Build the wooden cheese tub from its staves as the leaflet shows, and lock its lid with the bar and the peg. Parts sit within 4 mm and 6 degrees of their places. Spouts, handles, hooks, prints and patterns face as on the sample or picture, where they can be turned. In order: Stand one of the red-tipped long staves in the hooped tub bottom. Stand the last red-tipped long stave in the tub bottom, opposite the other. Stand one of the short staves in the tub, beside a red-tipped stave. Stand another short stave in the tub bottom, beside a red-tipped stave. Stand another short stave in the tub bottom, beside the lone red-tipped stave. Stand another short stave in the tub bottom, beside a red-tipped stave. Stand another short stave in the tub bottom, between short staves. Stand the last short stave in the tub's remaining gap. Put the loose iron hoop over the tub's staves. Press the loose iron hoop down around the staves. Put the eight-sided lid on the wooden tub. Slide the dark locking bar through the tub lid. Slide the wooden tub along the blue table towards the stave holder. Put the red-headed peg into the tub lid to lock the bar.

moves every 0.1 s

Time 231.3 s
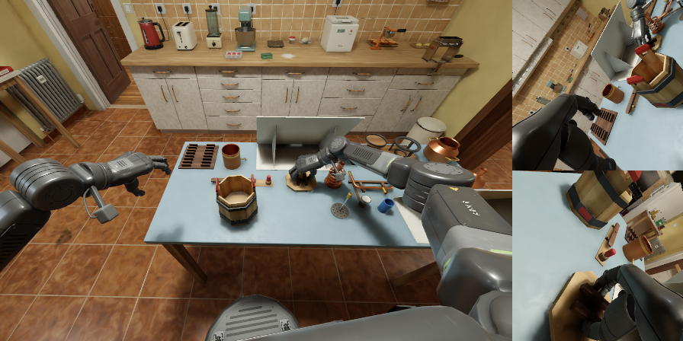C548 R549659384499598521400499500046t515514624i524575625m506574626r490540566l478539559e594580311 L427605335494594534440524424072t515497624i524410625m507410625r490460566l479461560e373590240 E492548

Ri500495500m500501500
Ri500495500
Ri500495500
R501495499i500499500m500499500
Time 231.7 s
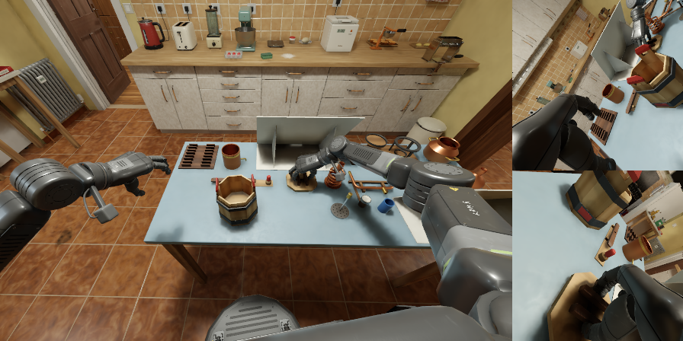C548 R548659384498598521400498500046t515512624i524571626m506575626r490540566l478539559e594580311 L427605335494594534440524424072t515497624i524410625m507410625r490460566l479461560e373590240 E492548

R501486499t501509499i499497499m500496499r500501499
R500474500500501500500t501516498i499495498m500493498r500500497l501500497
R500463499500504500500t501520497i499491498m500492497e517476498
R498456498500508500500t501516497i499491498m500492498r500500497e521471494
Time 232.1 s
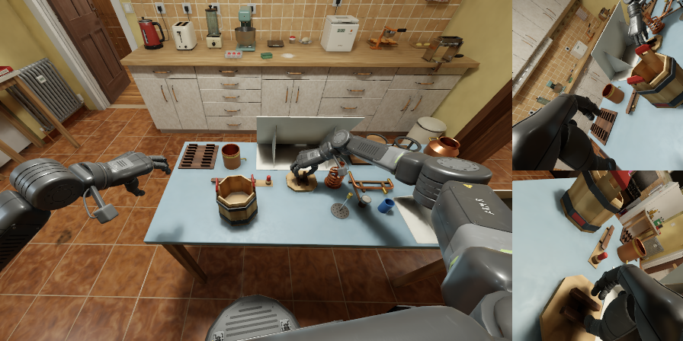C548 R549650384499598521400499502027t516526623i523566624m506568624r490540564l479539557e598574310 L427605335495594534440524424072t515497624i524410625m507410625r490460566l479461560e372590240 E492548

R495452496500514500500t501510498i500493499m500493499r500500497l501501497e523467492
R490452494500518500500t499495503i501502502m500500503r500501503l500500503e520466493
R485455492500519500500t499495503i501502502m500500502e516465493
R479459489500519500500t499496503i501500502m500499502e510465495
